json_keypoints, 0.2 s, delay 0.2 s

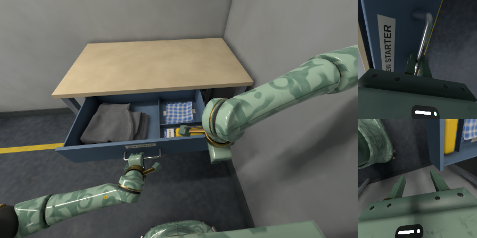R 361 -135 870, 15 -10 -98, 99 -1 15, 65. L 442 135 685, 77 0 -64, -64 0 -77, 12. Base. Head -6 52. Camera 176 -7 1282, 62 -6 -78, -10 -100 0
{"right": {"points": [343.6, -123.2, 987.6, 319.5, -134.7, 863.2, 403.2, -135.5, 875.9]}, "left": {"points": [349.6, 134.7, 762.0, 431.7, 135.2, 673.1, 452.1, 135.3, 697.6]}, "base": [0.0, 0.0, 0.000], "head": [-0.100, 0.902]}

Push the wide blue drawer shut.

{"right": {"points": [344.3, -123.1, 987.4, 320.1, -134.6, 863.0, 403.9, -135.5, 875.6]}, "left": {"points": [353.1, 135.0, 760.5, 439.2, 135.7, 676.3, 451.9, 135.7, 691.7]}, "base": [9.0, 0.0, 0.000]}
